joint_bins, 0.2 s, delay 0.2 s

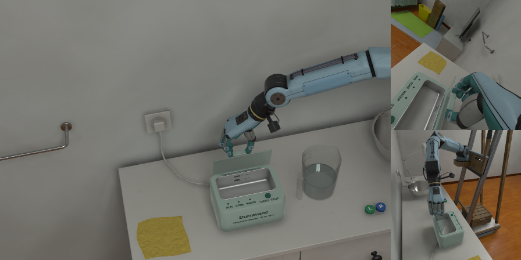R joints -30 70 52 60 -45 34 -12, 655 630 220, 0 0 -100, 10 99 0, 35, tips 15 21 124, 21 72 126, 4 70 125, -12 65 122, -28 68 109. Torso joints 728. Camera -581 925 1554, 71 -10 -70, -20 -98 -7

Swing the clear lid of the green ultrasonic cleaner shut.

121 127 115 139 124 112 142 54 128 128 128 128 128 128 128 128 128 128 128 128 128 128 128 128
